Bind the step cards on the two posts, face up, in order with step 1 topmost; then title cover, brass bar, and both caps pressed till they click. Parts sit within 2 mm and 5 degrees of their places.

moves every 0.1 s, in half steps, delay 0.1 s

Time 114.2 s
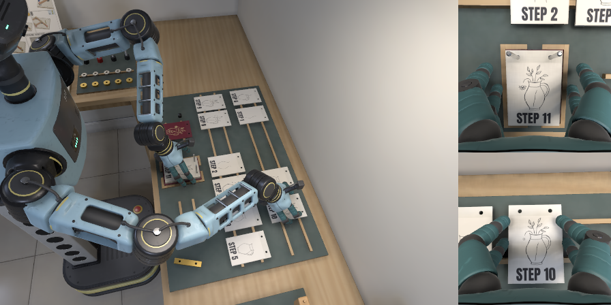C555 R564723350556582513521500402061t519460631i519536631m481549631r481453631e472664300 L477722384538592509523500403112t519564631i519436631m481440633r481561633e445633444

Rt500498500m500493501
Rm500492501r500505501 Lm500500499
R498498502m500491501 L498494502t500494500i500506501m500505500r500495500
R496480501r500506501 L498474502t500488500i500513500m500511500r500489500
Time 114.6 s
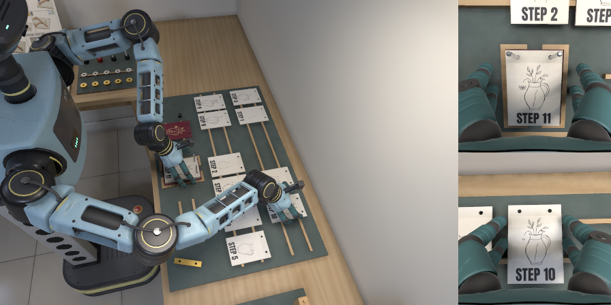C555 R564723350556582513521500402074t519455631i519545631m481549631r481452631e472664300 L477722384538592509523500403112t519564631i519436631m481436631r481563631e445633444

R491458505m500490501 L500448502m500511500r500489500
R472434511r500508500 L501418508t500490499i500511499m500511499r500490499
R446424521m500490501 L503400519t500499500i500502500m500503500r500497500
R411434533m500490500r500509500e488464451 L509410552t500494501i500508501m500509501r500491501
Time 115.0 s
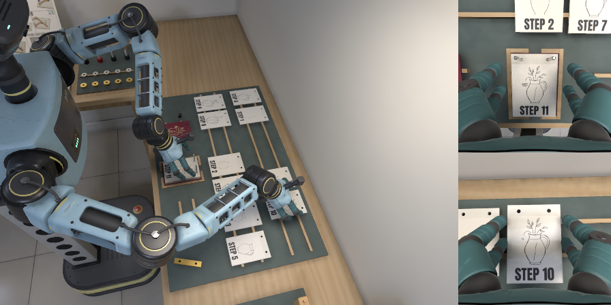C555 R562717351556582513521501402074t519455631i519545631m481547631r481451631e471662298 L478713384538592509523500403085t519551631i519449631m481449631r481551631e443630446

R387450543r500510500e486472453 L518434586t500498500i500503500m500502500r500498500
R372468549499500504500m500489500r500511500 L526466618500500498500t500494500i500508500m500507500r500493500
R367474552496498510500 L529486635501498496500t500500499i500499499m500499499r500501499
R367474552496498511500r500512500 L532498642503498492500e444502598
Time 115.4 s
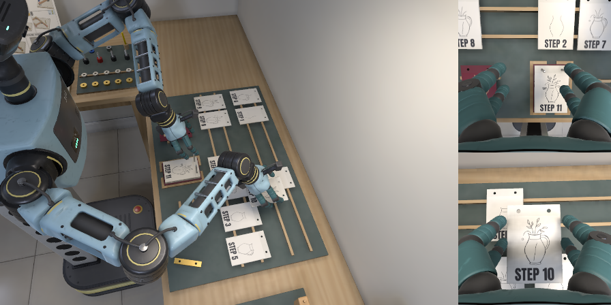C555 R544709358556582513521501402074t519455631i519545631m481547631r481451631e469657290 L481703398539592508522500403076t519547631i519455631m481454632r481546632e437624459

R365474552496498513500r500513501 L530502641504498490500i500497500e439506593
R365476552498500514500m500488500 L529506639504500489500m500499500r500501500e437510584
R365478552498500514500r500514501 L529510639504500489500e433518580
R365484552498500514500 L530516641504500489500e435524572
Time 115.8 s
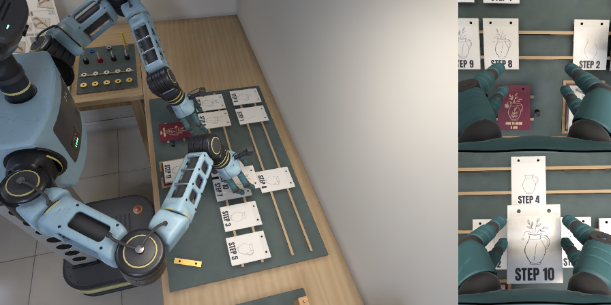C555 R522705367551585512522500402074t519455631i519545631m481547631r481452631e468655288 L486703422543590510523499403080t519548631i519452631m481452631r481548631e427625475

R365488552498498514500m500487500r500515500 L531522639504498489500e435540570
R365494552496498513500r500516500 L531524639504498489500e433552568
R365498552496500513500m500486500 L529526637504498489500e435560560
R367500550496500513500r500516500 L527528635504500487500e439562550
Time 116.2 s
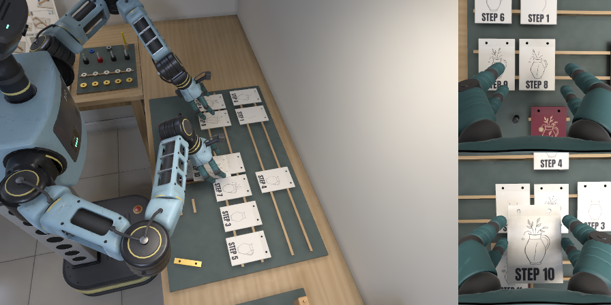C555 R500703375545589511523500403074t519455631i519545631m481547631r481452631e470654292 L492707445549587511523499403080t519548631i519452631m481452631r481548631e415630488

R374504547498500512500m500485500r500517500 L525532624504500487500
R400512537498498510500 L518540593504500489500
R429522524r500518500 L511546555
R461520512m500484500r500518499 L504536523503498494500
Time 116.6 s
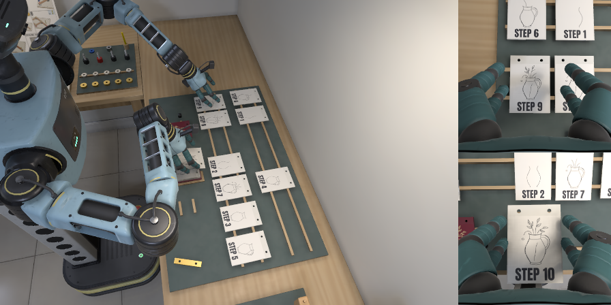C555 R480704383539591509523500403074t519455631i519545631m481547631r481452631e473655302 L496713465554583512523500403080t519548631i519452631m481452631r481548631e406639495

Rr500519499
Rm500483499
Rr500519499 L496500497500500500500
Rm500482499r500519499
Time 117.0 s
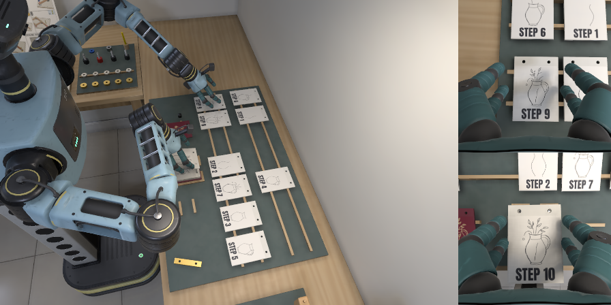C555 R477706384538592509523500403074t519455631i519545631m481548631r481453631e474656305 L497716467556582514523500403080t519548631i519452631m481452631r481548631e405642496

Rm500481499r500520499
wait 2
R498500498m500480499
R499500496m500479499r500521499 L501496496
hold
Rm500478499
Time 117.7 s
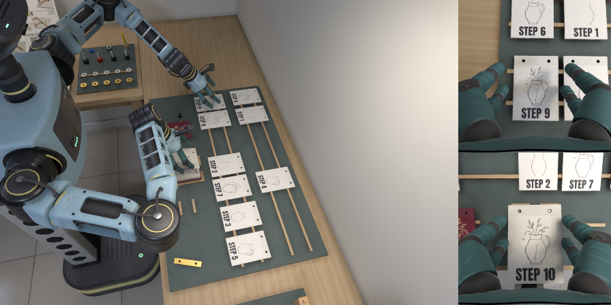C555 R477706384538592509523500403074t519455631i519545631m481548631r481453631e474657304 L497717467555582513523500403080t519548631i519452631m481452631r481548631e405642496

Rr500522499
Rm500477499
hold
Rm500476499r500523499
R500500498500502500500
R500502500m500475499
R498516500
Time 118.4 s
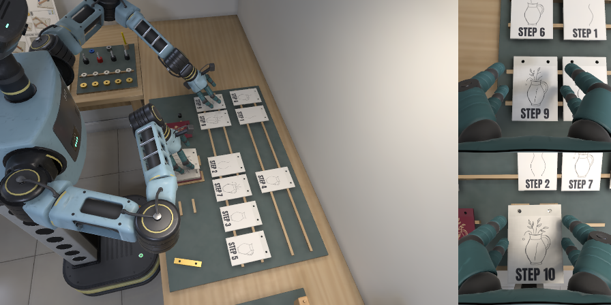C555 R477707384538592509523500403074t519455631i519545631m481548631r481453631e474657304 L497716467555582513523500403080t519548631i519452631m481452631r481548631e406642496

R498534500500502500500m500474499r500524499
R498552500
R498562500r500525498
R498562500m500474498
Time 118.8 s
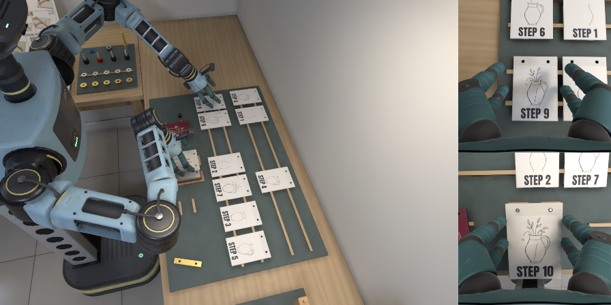C555 R477712384538592508522500402074t519455631i519545631m481547631r481453631e474659305 L497716467556582513523500403080t519548631i519452631m481452631r481548631e406642496

R498556498m500473498r500526498
R498540498
R498522498
Rm500472498r500527498
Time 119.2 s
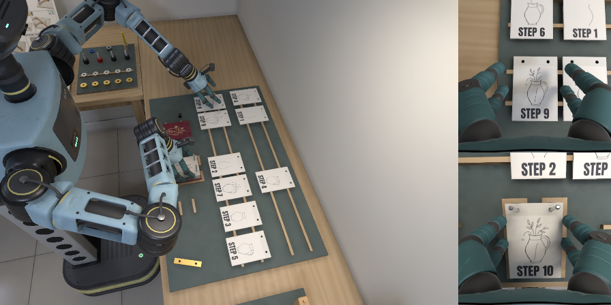C555 R477721384538592508522500402074t519455631i519545631m481547631r481453631e473663305 L497716467555582513523500403080t519548631i519452631m481452631r481548631e406642496

hold
hold
Rt500487500i500513500m500484503r500515503
Rt500482500i500519500m500493506r500506506
Rm500496506r500503506
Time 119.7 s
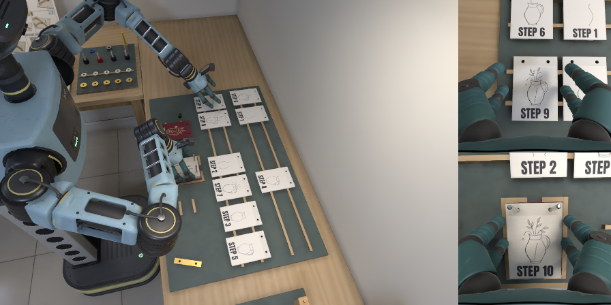C555 R477722384538592508522500402086t519449632i519550632m481547632r481452632e473664305 L497716467555582513523500403080t519548631i519452631m481452631r481548631e406642496

R500502498i500510499m500499504r500500504
Rm500502501r500498501
Rt500499500m500504500r500495500
Rm500507499r500493499
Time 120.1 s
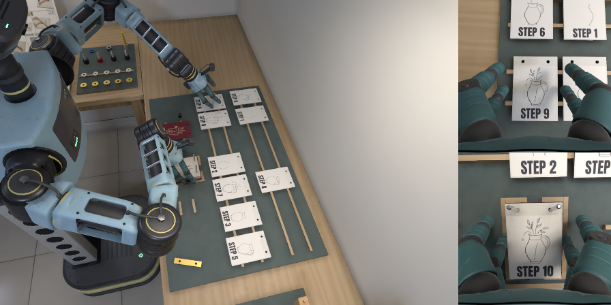C555 R477722384538592508522500402111t519437631i519564631m481550636r481450636e473664305 L497716467555582513523500403080t519548631i519452631m481452631r481548631e406642496

Rm500510497r500490497
Rm500511496r500490496
Rm500509496r500492496
hold
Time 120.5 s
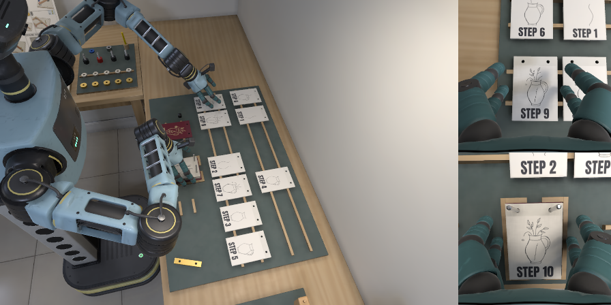C555 R477722384538592508522500402112t519436631i519564631m481560633r481440633e473664305 L497716467556582513523500403080t519548631i519452631m481452631r481548631e406642496

hold
L500512500510500502500
L502522502516500503500
L502530502516500503500
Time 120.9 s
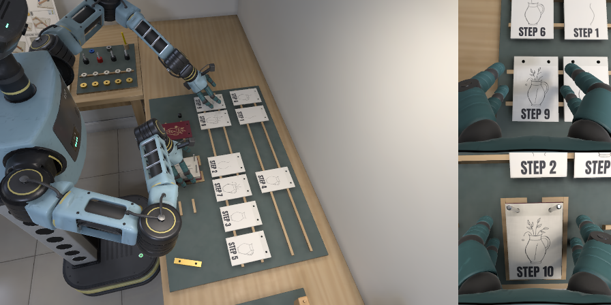C555 R477722384538592508522500402112t519436631i519564631m481564631r481437631e473664305 L497717467555582515523502403080t519548631i519452631m481452631r481548631e406642495

L502526502
L498518498
hold
hold
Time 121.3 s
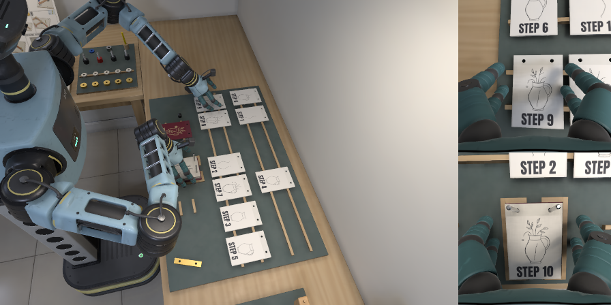C555 R477722384538592508522500402112t519436631i519564631m481564631r481437631e473664305 L498721467555582519523507403080t519548631i519452631m481452631r481548631e409643494

hold
L497504508
L494504513r500501500
L493500517
L493492515498500500500
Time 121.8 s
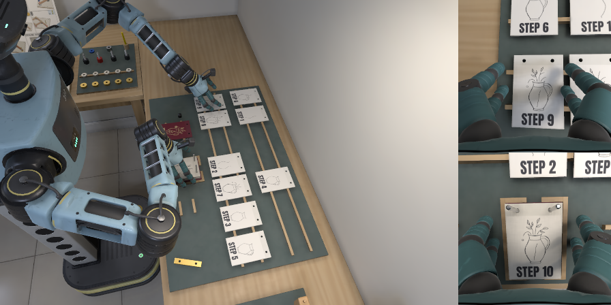C555 R477722384538592508522500402112t519436631i519564631m481564631r481437631e473664305 L497721468555582519523507403080t519548631i519452631m481452631r481549631e409643494

L495480505492500499500r500497501
L499470496488500498500r500496501
L499472492489500496500
L499482492r500499500
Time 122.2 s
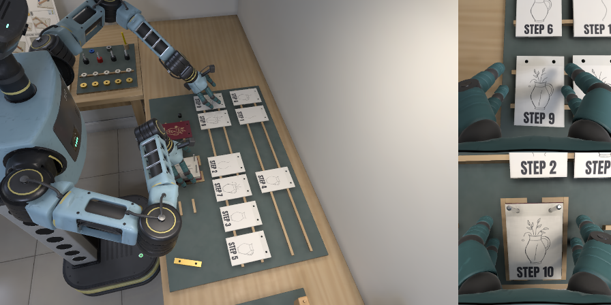C555 R477722384538592508522500402112t519436631i519564631m481564631r481437631e473664305 L497719469555582516524503403080t519548631i519452631m481452631r481549631e406643496

hold
hold
hold
R498474500t500506500i500494500m500495500r500505500 Lt500502500i500498500m500498500r500502500
R498446498t500512500i500488500m500489500r500511500
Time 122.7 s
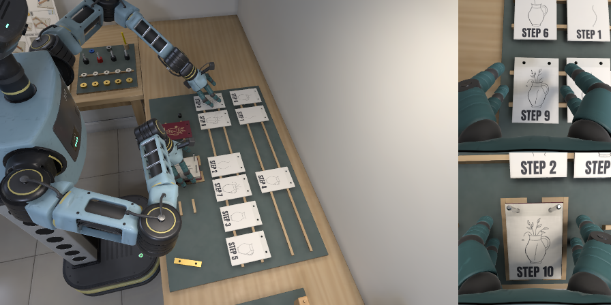C555 R477722384538592508522500402112t519436631i519564631m481564631r481437631e473664305 L497717469556582513524500403080t519548631i519452631m481452631r481548631e404642496

R505416495t500512500i500488500m500489500r500511500
R516402489500500498500t500511500i500489500m500490500r500511500
R547414474501500496500t500504500i500496500m500497500r500503500 L498502498
R579438457501500494500t500504500i500496500m500497500r500503500 L498506498500502500500
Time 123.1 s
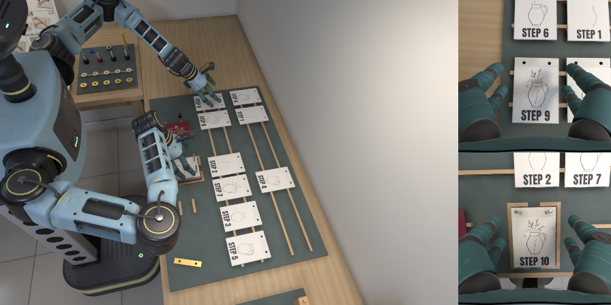C555 R478711383538592509522500402087t519449631i519552631m481553632r481448632e473659304 L497717469556582513524500403084t519550631i519450631m481450631r481549631e404642496

R607466444502500490500i500497500m500497500r500503500 L499510496
R620486438504500487500 L499510496
R623496434505498483500m500497500 L499510496502502500500
R623500434505498483500t500503500i500495500m500497500r500503500 L498510498
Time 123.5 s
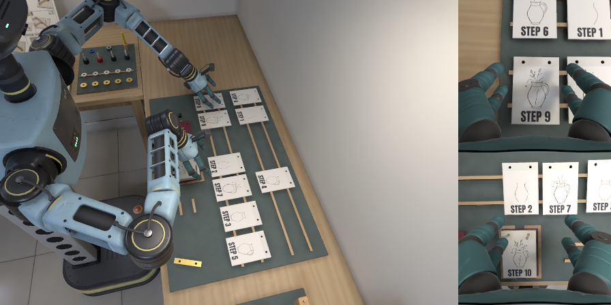C555 R494703376542590510522500402080t519452631i519548631m481550632r481451632e471654294 L497718468556582513523500403084t519550631i519450631m481450631r481549631e405643496

R619506433503498480500t500500499i500499500m500498500r500501500 L498510498
R612514440503500482500t500503500i500495500m500496500r500505500 L498510500
R583528456503500482500t500499500i500502500m500500499r500500499 L498512500
R550540472502500486500 L498512500
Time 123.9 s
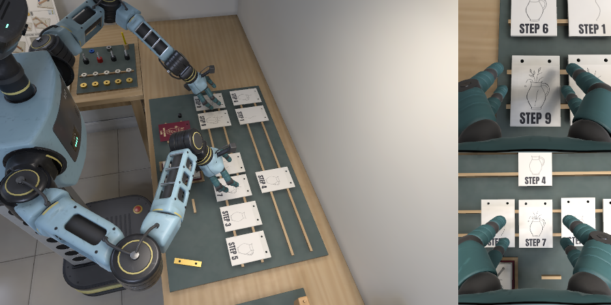C555 R515703365551585512523500403076t519454631i519546631m481547632r481453632e466655284 L497720468556582513522500402084t519550631i519450631m481450631r481549631e405644496

R520534487502498490500t500498500r500498500 L498512500
R505520495m500501500r500499500 L498510500
L498510500
L498510500
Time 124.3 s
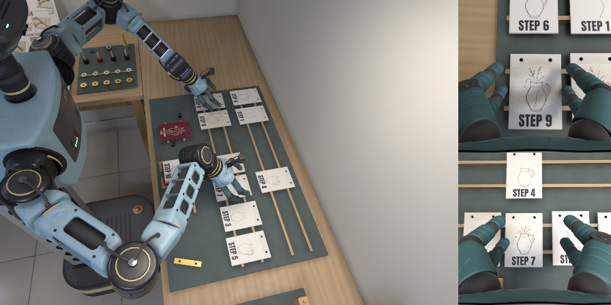C555 R521709362556582514524500403078t519453631i519547631m481547631r481453631e465657282 L497722468556582513522500402084t519550631i519450631m481450631r481550631e406644496

hold
L498504498
hold
hold
R498500500
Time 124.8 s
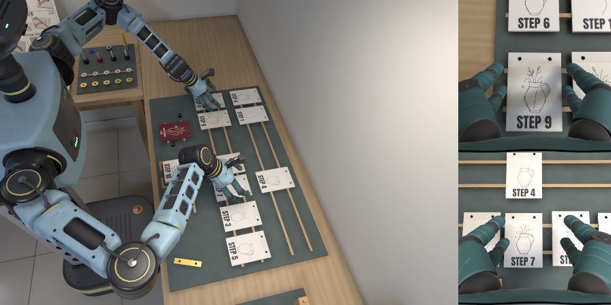C555 R521709362556582514524500403078t519453631i519547631m481548631r481453631e465657282 L497723468556582513522500402084t519550631i519450631m481450631r481549631e406645496

hold
L498502500r500501500
Lt500495500i500504500m500505500r500496500
hold
Lt500499500i500501500m500501500r500498500
Lt500498501i500505501m500506501r500493501
L498498500t500494501i500510501m500512501r500487501
